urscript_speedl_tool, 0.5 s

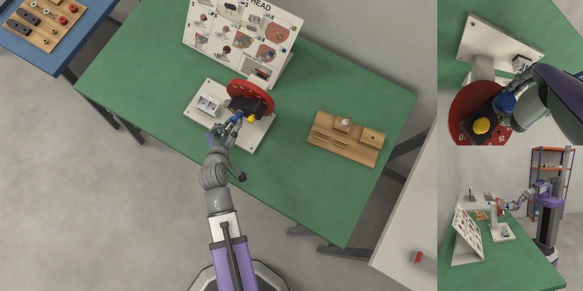R 40 988 356, 52 1 85, -45 85 27, 37, tips 14 20 122, 23 72 123, 6 72 123, -8 29 64, -17 31 56. Base. Camera 1201, -1 96 27, 100 1 0

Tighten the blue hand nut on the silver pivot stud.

speedl(in_tool([0.002, 0.000, 0.002, -0.01, -0.01, -1.77]), a=5)
rq_move(115)
set_thumb([0.000, -0.015, 0.000])
set_index([-0.001, 0.014, 0.000])
set_middle([0.000, 0.018, 0.000])
set_ring([0.002, 0.000, 0.006])
set_little([-0.001, 0.000, 0.018])
set_base([0.000, 0.000, 0.000])
